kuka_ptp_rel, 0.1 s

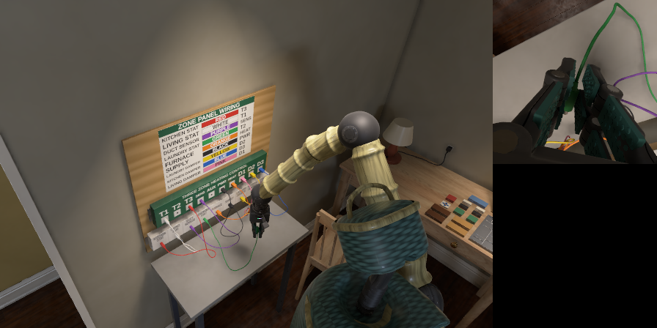R joints 141 -5 27 114 -28 -31 69, 632 29 184, 3 -1 -100, 35 94 0, 12. Torso joints 678. Camera -235 454 1332, 72 -29 -63, -34 -94 5

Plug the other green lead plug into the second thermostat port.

PTP_REL {A1 0.26, A2 0.18, A3 2.34, A4 -1.71, A5 -0.26, A6 -2.84, A7 -2.27}
GRIP(0.0)
SET_torso({t1 -1.2})
